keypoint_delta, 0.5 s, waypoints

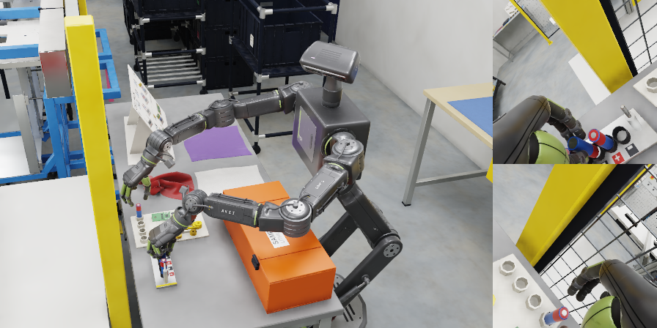R -338 1160 1511, -1 100 0, -82 -1 -57, 40, tips 15 19 124, 24 74 125, 6 74 125, -10 40 66, -21 40 59. L -221 1176 1261, 0 100 1, 97 -1 25, 11, tips 16 -33 124, 24 -60 125, 6 -59 125, -10 -42 57, -22 -41 52. Base. Camera 1257, 2 55 83, 100 -3 0

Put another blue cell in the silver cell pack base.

R500500500504500503496500497t500499500i500501500m500501500r500500499l500500500 L500513500489500497511500502t500493498i499504499m500504498r500500500l500500500 B500500500
